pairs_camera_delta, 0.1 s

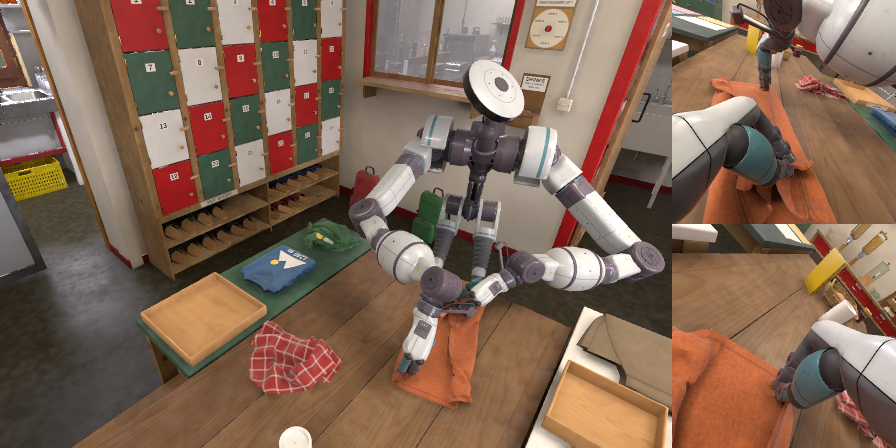R 202 396 1032, -16 80 58, -51 43 -74, 0, tips 21 48 154, 30 59 154, 6 63 155. L 390 249 1258, -65 36 66, 51 -44 74, 0, tips 21 -47 154, 31 -63 155, 7 -63 153. Base. Camera 902, 2 -86 -51

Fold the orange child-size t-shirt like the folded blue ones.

R: position x=+1 y=+4 z=+1 rotation rx=+0.9 ry=-0.9 rz=+1.5 thumb thumb_x=+3 thumb_y=+17 thumb_z=-6 index index_x=-1 index_y=-8 index_z=-3 middle middle_x=+0 middle_y=-5 middle_z=-2 | L: position x=+4 y=+12 z=+5 rotation rx=+0.7 ry=-0.5 rz=+0.7 thumb thumb_x=+5 thumb_y=-37 thumb_z=-18 index index_x=-3 index_y=+25 index_z=-13 middle middle_x=+0 middle_y=+8 middle_z=-5 | base forward=+0 left=+0 turn_left=+0.0
